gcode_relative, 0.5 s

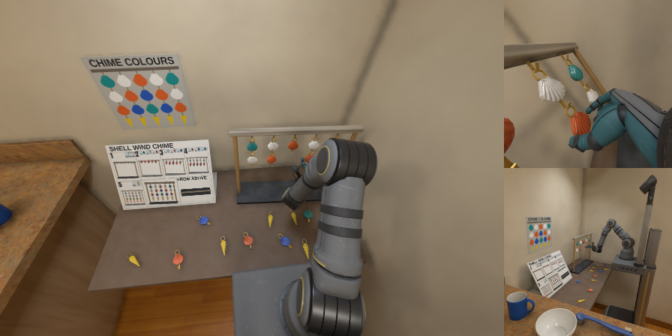R 545 -151 236, 99 -8 -14, -8 -100 0, 31, tips 12 9 105, 13 70 106, 5 36 62. Base. Head -7 49. Camera 17 149 820, 66 -8 -75, -12 -99 0

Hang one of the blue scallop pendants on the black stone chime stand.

G91 G1 X-22.2 Y1.6 Z0.0 A0.2 B2.5 C-1.7 S33.5
